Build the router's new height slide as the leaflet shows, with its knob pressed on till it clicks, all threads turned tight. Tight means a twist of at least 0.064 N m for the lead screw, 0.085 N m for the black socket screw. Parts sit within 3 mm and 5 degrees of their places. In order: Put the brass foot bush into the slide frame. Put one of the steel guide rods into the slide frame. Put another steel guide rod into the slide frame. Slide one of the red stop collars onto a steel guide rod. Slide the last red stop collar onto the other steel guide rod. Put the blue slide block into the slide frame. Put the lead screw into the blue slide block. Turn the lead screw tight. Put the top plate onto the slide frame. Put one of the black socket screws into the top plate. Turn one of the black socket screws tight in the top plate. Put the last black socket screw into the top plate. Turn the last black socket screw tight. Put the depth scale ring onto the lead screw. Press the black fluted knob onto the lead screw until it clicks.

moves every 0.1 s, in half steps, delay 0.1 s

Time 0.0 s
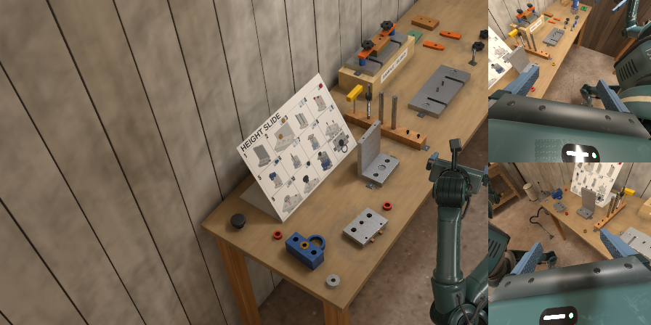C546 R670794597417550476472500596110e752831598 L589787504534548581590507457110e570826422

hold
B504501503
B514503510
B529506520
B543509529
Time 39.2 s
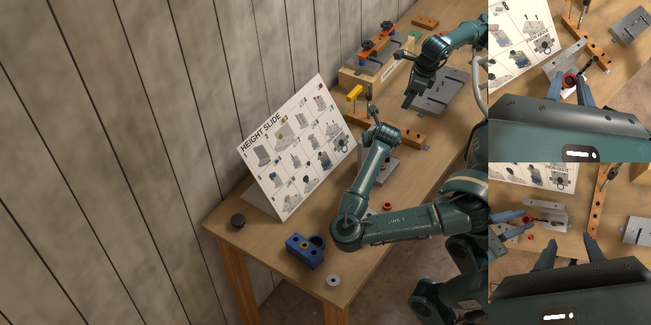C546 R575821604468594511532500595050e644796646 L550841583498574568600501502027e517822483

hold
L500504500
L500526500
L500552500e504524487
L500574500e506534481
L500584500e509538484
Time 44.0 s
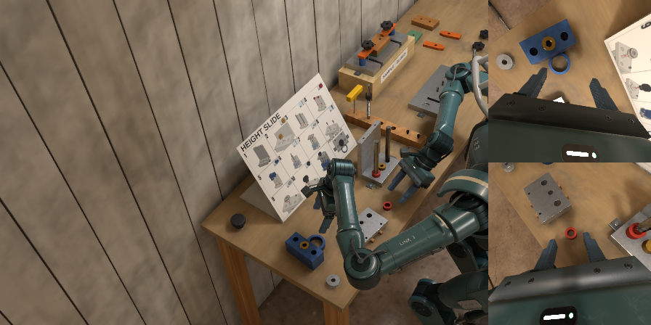C546 R560875554436573475464500593050e627833635 L499864527467594496489500599082e523823455

L487506481501462490500
L488506484502462492500
L488508486504462493500
L492510487505462491500
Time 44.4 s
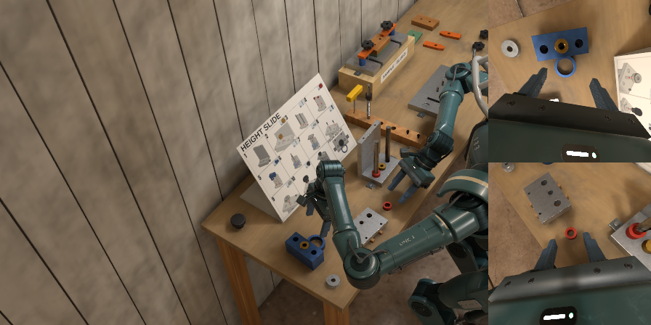C546 R560875554436573475464500593050e627833635 L496865523476596490462500593082e523824456

L493512489505462491500
L494512492504464493500
L497510495504472495500
L499508497503480497500
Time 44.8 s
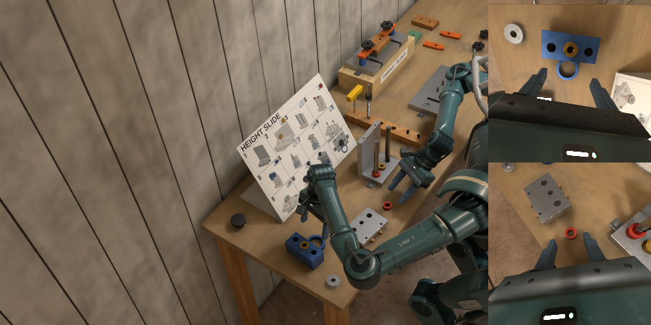C546 R560875554436573475464500593050e627833635 L495868521485598488436500577082e523825456

L500506500503490499500
L500502500500496500500
hold
L500500500500500500500
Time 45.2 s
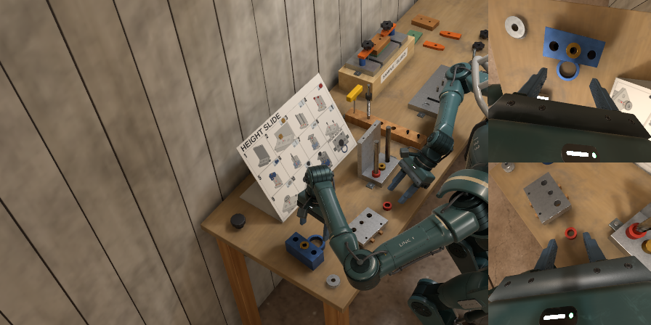C546 R560875554436573475464500593050e627833635 L495869521487598488431500573082e523825456

hold
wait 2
R489514496
R477526493
R473532492
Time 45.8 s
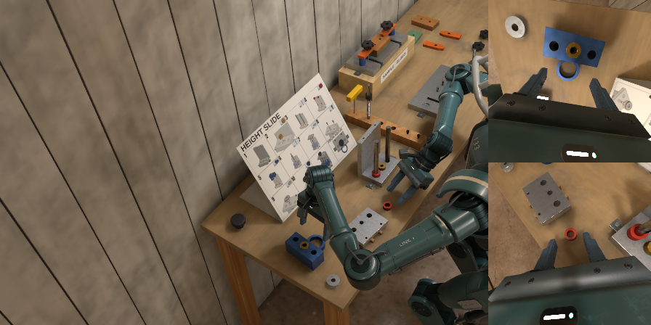C546 R558877554437573475464500593050e626834635 L495869521487598488431500573082e523825456

R475528494500500500492
R479524493
R483520495
R491512495
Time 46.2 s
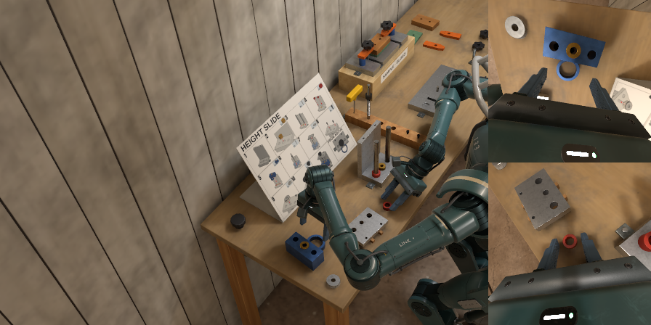C546 R553883553437573475464500593042e624837632 L495869521487598488431500573082e523825456

hold
hold
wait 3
R499500502500500500460
R499500502500500500460
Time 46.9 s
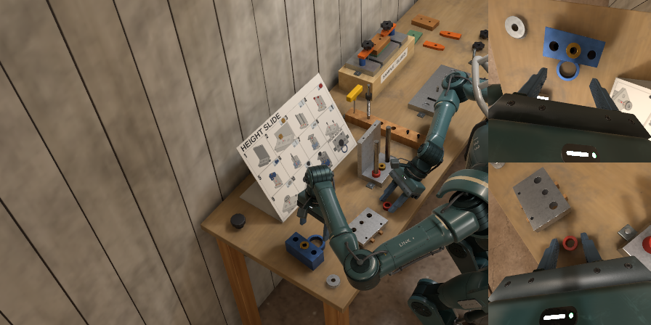C546 R553884552437573475464500593042e623838631 L495869521487598488431500573082e523825456

R498500499500500500461
hold
hold
hold
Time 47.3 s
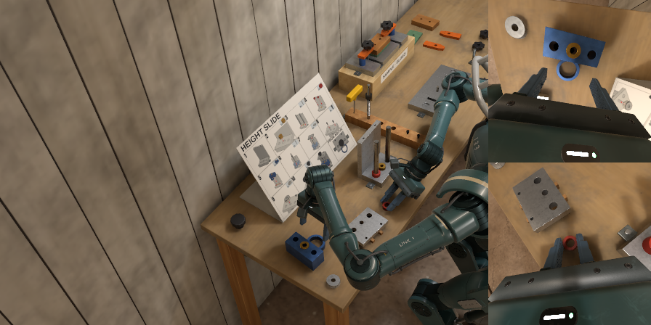C546 R552884552437573475464500593026e623838631 L495869521487598488431500573082e523825456

R502490501
R502474501e494480505
R504450508500502500500e494466511
R511426518500504500500e500452519
R518410529500506500500e511444526
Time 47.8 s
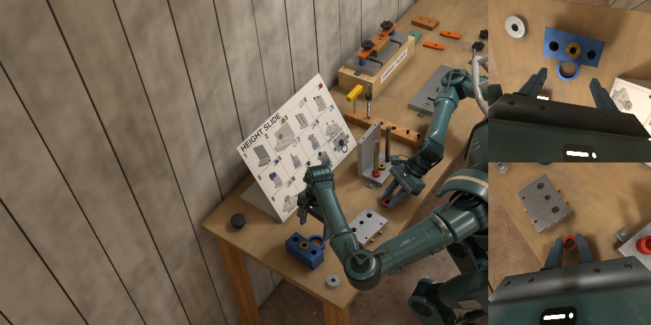C546 R553878553436573476464500593026e623835632 L495869521487598488431500573082e523825456

R523402534500508500500e516440528
R522400543500508500500e526438531
R520404548501508498500e533434534
R516408557501508498500e544434535
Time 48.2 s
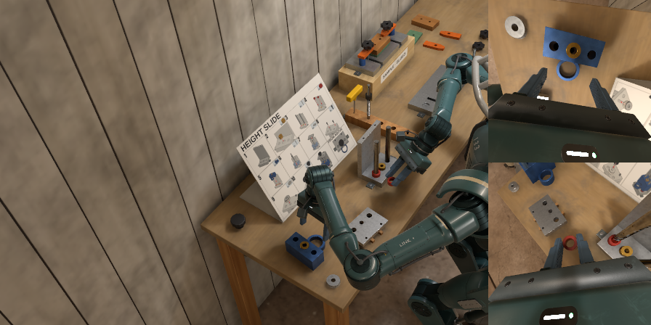C546 R557858559435573479469500595026e626822638 L495869521487598488431500573082e523825456

R511412566500508500500
R501422578502508501500
R491434589500508500500
R482452597500508500500
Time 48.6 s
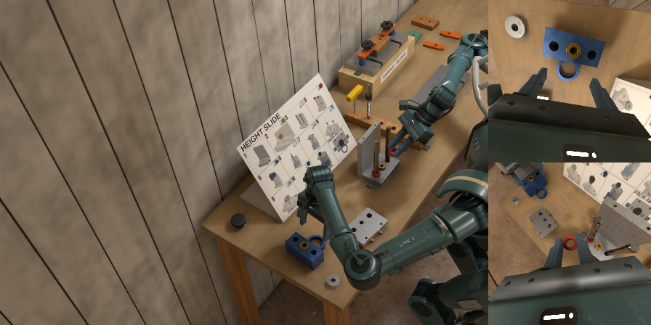C546 R560841571434573482474501596026e637810645 L495869521487598488431500573082e523825456

R476472602500508500500
R481494588500508500500
R489510562
R497516535
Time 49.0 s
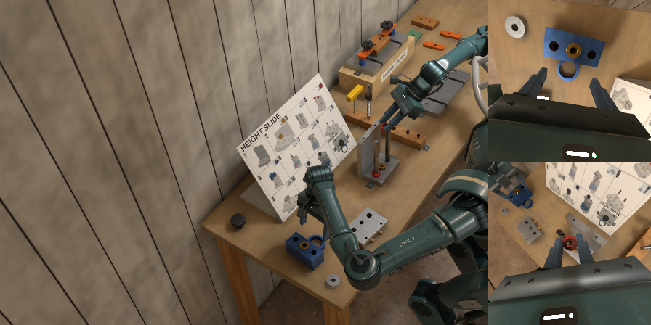C546 R556833593433573486480501598026e648809648 L495869521487598488431500573082e523825456

R500512519
hold
hold
hold
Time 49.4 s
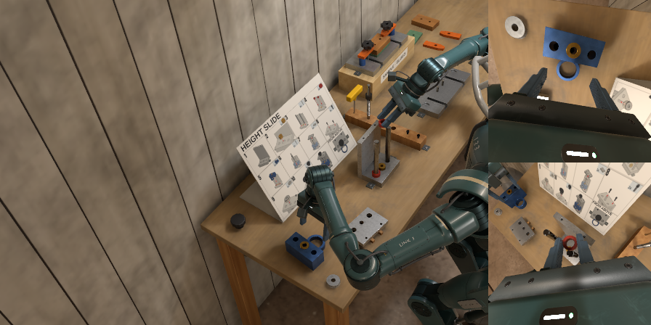C546 R556835598433573486481500598026e651810649 L495869521487598488431500573082e523825456

hold
R500500500
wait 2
R518502497
R531506495502500501500
R526512498e520496502
R509518499
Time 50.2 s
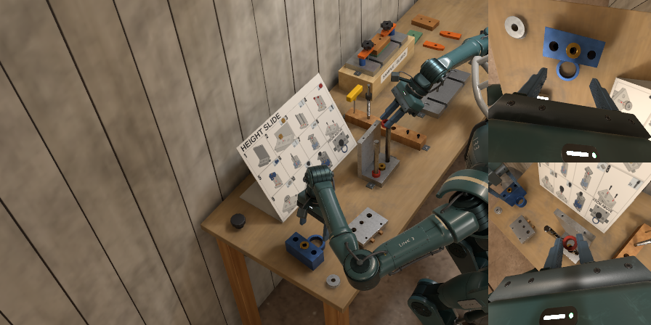C546 R558835597433573487481500598026e654811649 L495869521487598488431500573082e523825456

R500518500
R500518500
R500510500
hold
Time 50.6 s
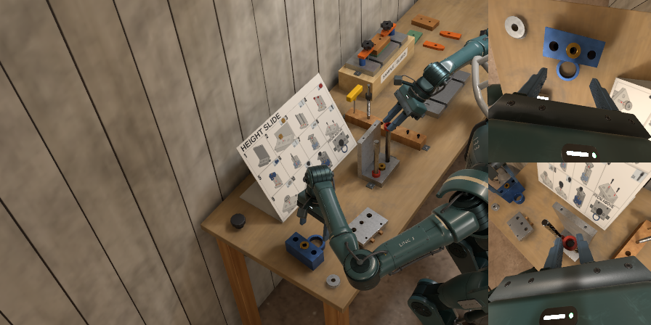C546 R560839597433573487481500598026e655811650 L495869521487598488431500573082e523825456

hold
hold
R500526500
R500554500
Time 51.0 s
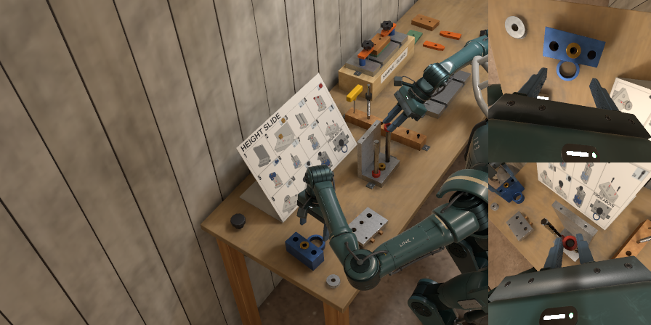C546 R560840597433573487481500598026e655812650 L495869521487598488431500573082e523825456

R501576498
R501584498
R500590500
R500590500e506544494
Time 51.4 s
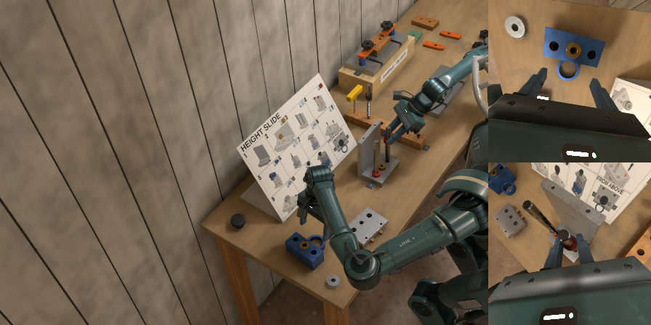C546 R560854597433573487480499598026e656819649 L495869521487598488431500573082e523825456

R500584500e506540494
R500578500499500502500e508534494
R500560500e504528493
R500540500
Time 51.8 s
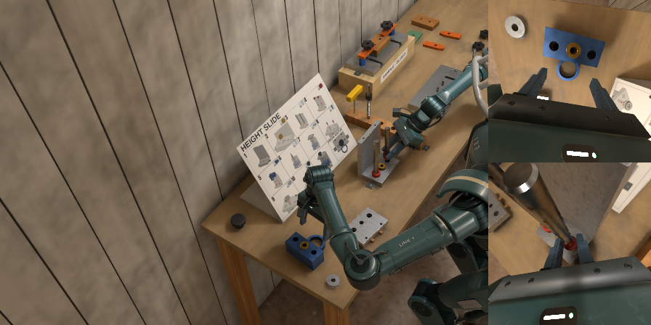C546 R560874597433573487480499598026e658828648 L495869521487598488431500573082e523825456

R501518498
R501508498500500500513
hold
hold
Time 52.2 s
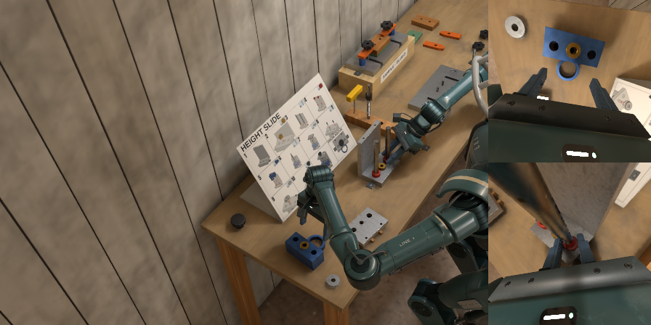C546 R560877597433573487480499598033e658831647 L495869521487598488431500573082e523825456

hold
hold
hold
hold
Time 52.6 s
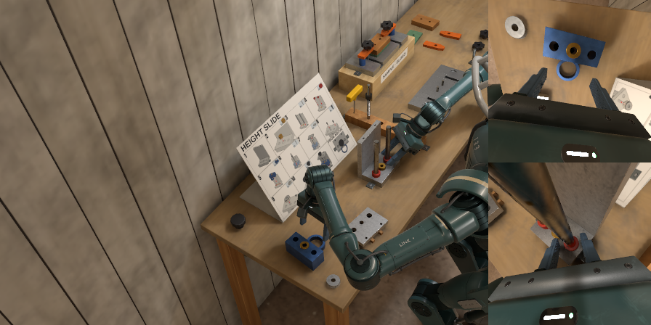C546 R560877597433573487480499598039e658831647 L495869521487598488431500573082e523825456

hold
hold
L497528497
L496558492500498500500
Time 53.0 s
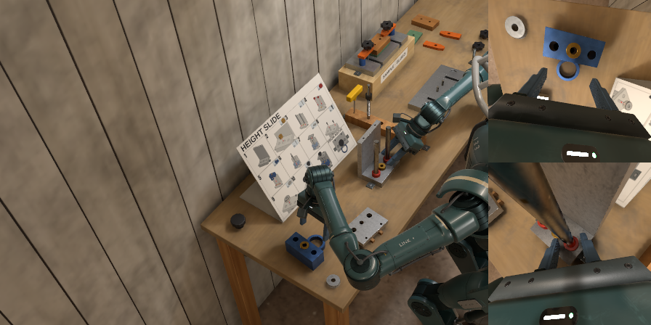C546 R560877597433573487480499598039e658831647 L495869521487598488431500573082e523825456

L495574490501498498500
L493568489501498498489
L491548489
L489530488
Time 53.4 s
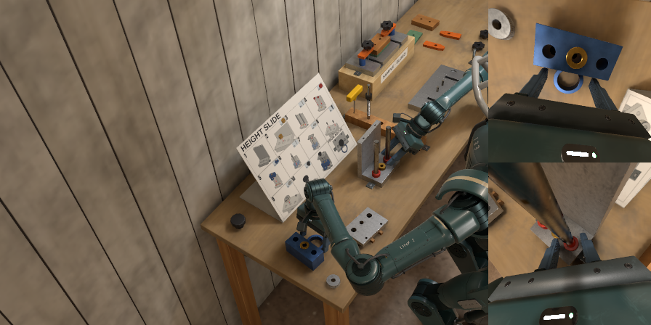C546 R560877597433573487480499598039e658831647 L493883519488599488430501572075e524829455

hold
L497504497
hold
hold
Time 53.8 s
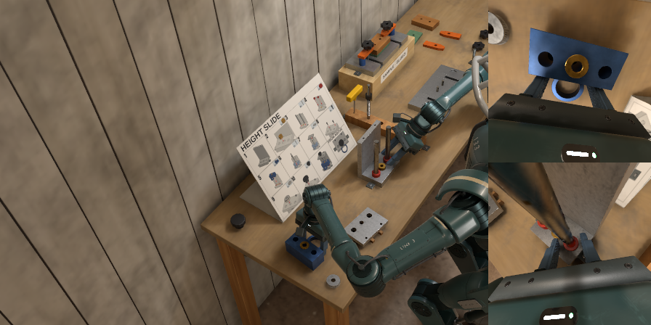C546 R560877597433573487480499598039e658831647 L492886518488599488430500572071e525830454

hold
hold
L501500498499500502460
L501500498499500502460
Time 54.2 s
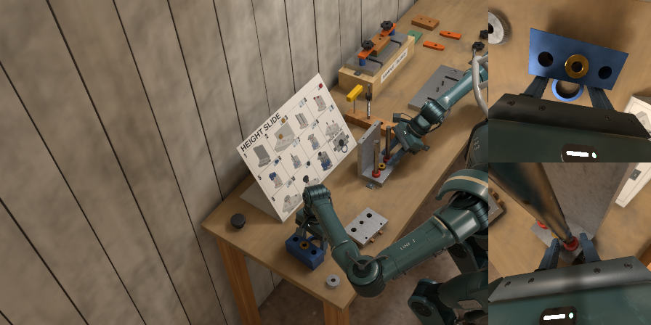C546 R560877597433573487480499598039e658831647 L492886518488599488430501572071e525830454

L500500500500500500460
L498500499500500500460
L500500500500500500490
L500500500500500500490
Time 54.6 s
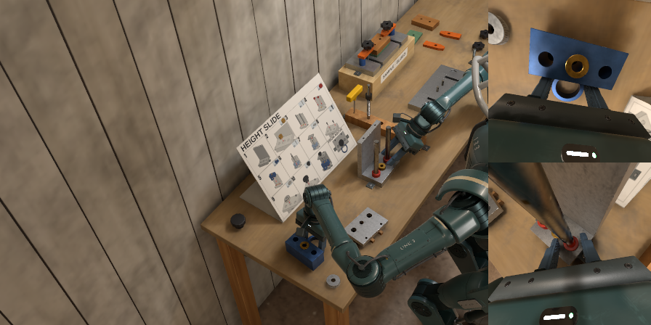C546 R560877597433573487480499598039e658831647 L492886518488599488430500572056e525830454

R510488503 L500490500500500500490
R531466508 L500474500
R545446516502496494500 L509450505500506500500
R549440530505486483500 L529426515499520502500e494474498
R539436544506478475500 L549416524499532502500e492474504
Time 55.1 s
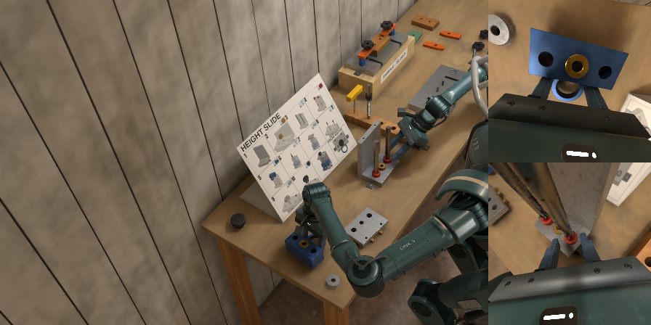C546 R565871599434574487480499598039e663827648 L493882518489599489431501573056e525828453

R526432552508474473500 L564418531499538502500e491478508
R511428558508472473500 L573428534499538502500
R497426562511472472500 L578436537499540502500
R486428565513474473500 L580442540499540502500e484474531
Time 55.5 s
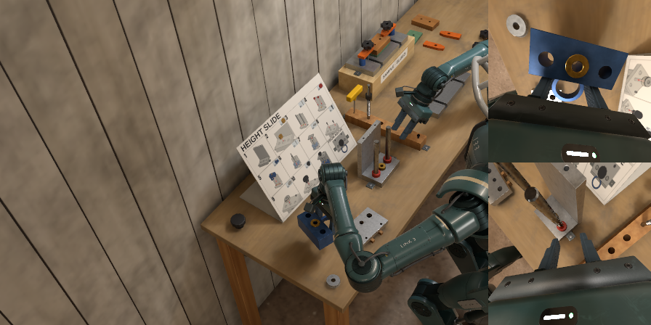C546 R571857609451585481463499593039e666813650 L505866523485599492451500587056e523824454

R477430566514474475500 L581446542500540500500e481456534
R471432571514474475500 L585448543500540500500e480446544
R465436573516474476500 L587452544499540502500e481442553
R460442573517474478500 L588454547499540502500e480444563
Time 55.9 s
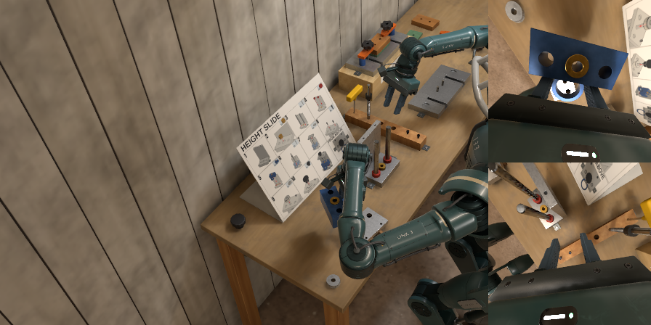C546 R567842623472594482446500584039e654804649 L522855532484599497478500598056e520817461

R458448575519474479500 L587456548500540500500
R457464577519474479500 L587460550500538500500e492444579
R456478574521474481500 L586460554500538500500e496436585
R465500564520478483500 L584460558501540503500e504428587
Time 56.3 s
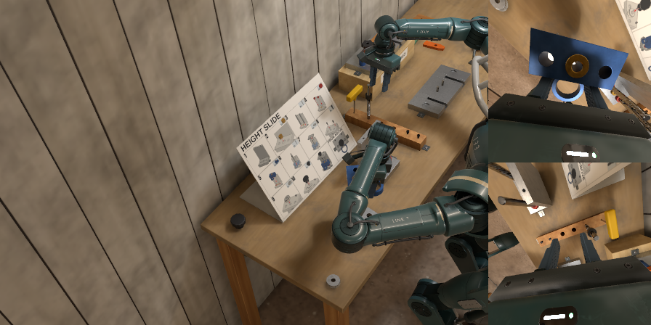C546 R558831638490599490431501572039e637795643 L540847542484599501506500600056e517806475

R476516549516486488500 L582464559501540503500e509444591
R485522533511492493500 L578466564500540500500e514458595
R493516517 L574470571500540500500e519472598
R496508505502498501500 L563476581502538501500e524480596
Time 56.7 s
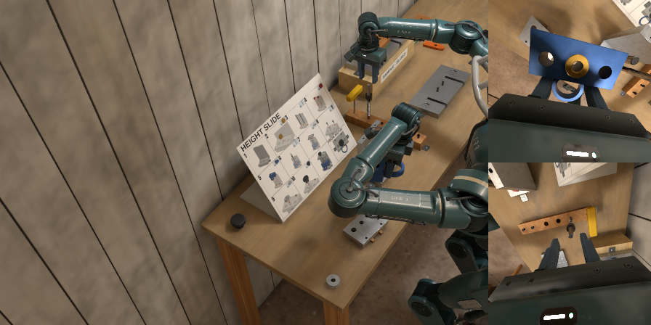C546 R553832648500600499423501564039e625793637 L557840554484599505534500594056e518795493

L548482586502538501500e527490588
R500500500 L531490581502532501500e524498570
L511498564502522501500e519502548
L501500542504512501500e512500527
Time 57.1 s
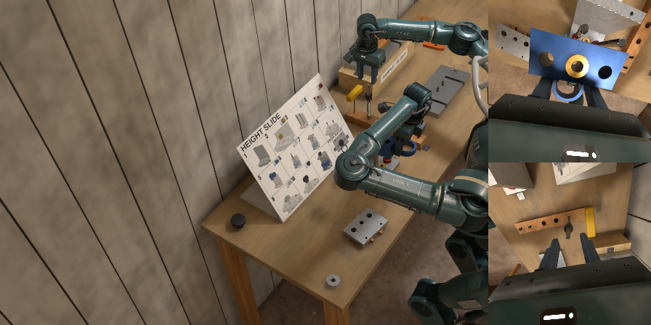C546 R553833649500600500422500563039e625794637 L567837569486599509556500583056e523793512

L497500522503506503500
L498496508501502503500
hold
L500496500502500501500
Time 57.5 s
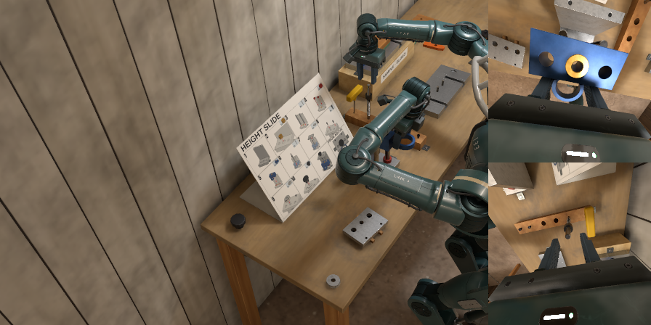C546 R553833649500600500422500563039e625794637 L567838577487599510563500578056e525793515

L500496500
hold
hold
L489496515503498503500
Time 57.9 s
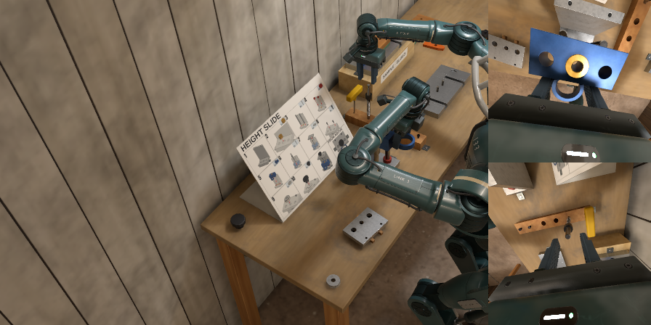C546 R553833649500600500422500563039e625794637 L567838577487599511563500578056e525793515

L477498533
L475500540501498503500
L476500536501498503500
L487506521
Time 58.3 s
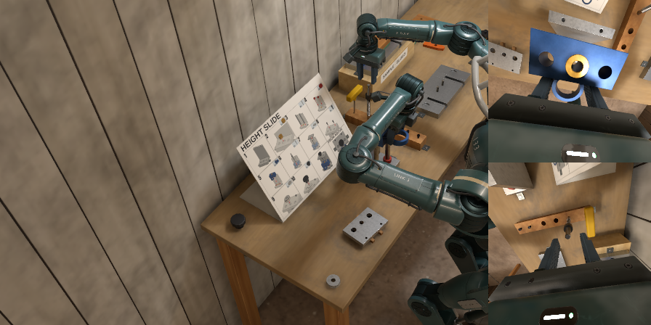C546 R552833649500600500422500563039e625794637 L563838583486598511562500578056e526794517

L496512507
L500514500
L500512500
L500506500
